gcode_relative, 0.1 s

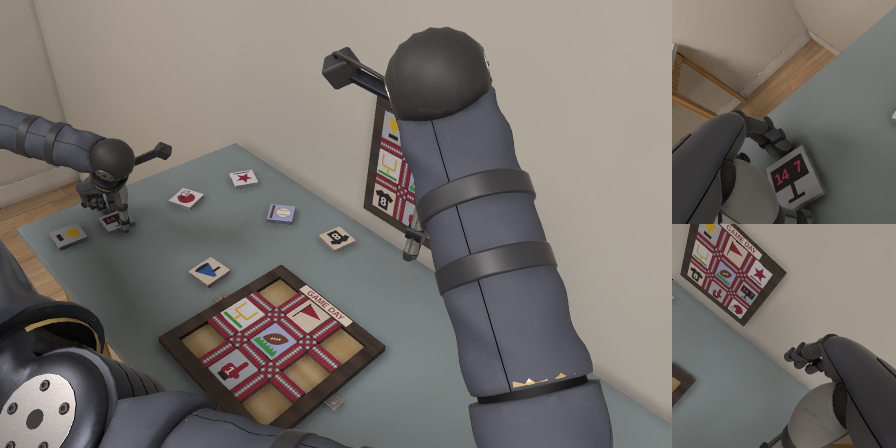R 437 -312 377, 0 0 -100, 100 0 0, 96, tips 15 -12 123, 21 106 124, 4 106 125, -13 107 122, -28 104 102. L 416 381 19, 0 0 -100, -15 -99 0, 64, tips 15 -6 125, 24 -84 125, 6 -85 125, -10 -40 66, -21 -39 60. Camera 9 -491 721, 63 47 -62, 64 -77 7

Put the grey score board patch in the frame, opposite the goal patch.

T2 G91 G1 X-0.5 Y-0.1 Z-0.9 A0.0 B0.0 C0.0 S56.4
T2 M100 (index) 0.0 1.2 0.0
T2 M100 (middle) 0.0 1.1 0.0
